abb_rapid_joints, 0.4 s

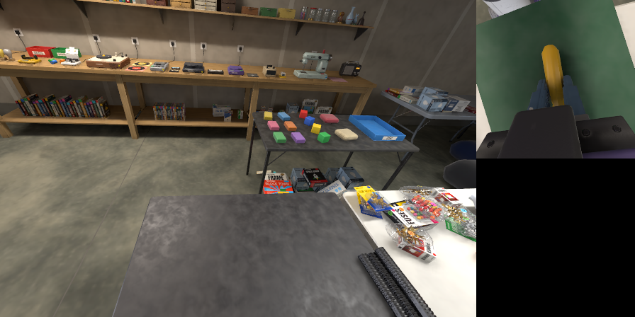R joints -50 26 27 18 -12 19 -172, 387 161 28, -49 0 -87, 1 100 0, 24. Torso joints 173. Base. Camera -1675 -376 725, -11 -80 -60, -99 8 8
MoveAbsJ [-49.5,26.2,27.2,17.5,-11.7,19.0,-172.4], vmax, fine, tool0;
g_MoveTo 24.4;
Set_torso [173.0];
Set_base [0.0,0.0,0.0];

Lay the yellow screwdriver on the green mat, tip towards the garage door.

MoveAbsJ [-42.3,26.6,21.5,18.5,-7.2,17.8,-172.1], vmax, fine, tool0;
g_MoveTo 0.0;
Set_base [-0.1,0.1,0.0];
